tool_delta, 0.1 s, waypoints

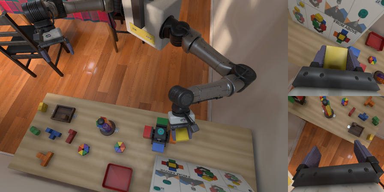R -399 516 461, 17 85 -49, -92 -4 -40, 94. L 125 650 130, 7 73 -68, -100 1 -10, 54. Base. Camera 864, -4 90 43, 100 5 0

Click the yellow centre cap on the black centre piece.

R500500499 L488552486485500516491 B500500500
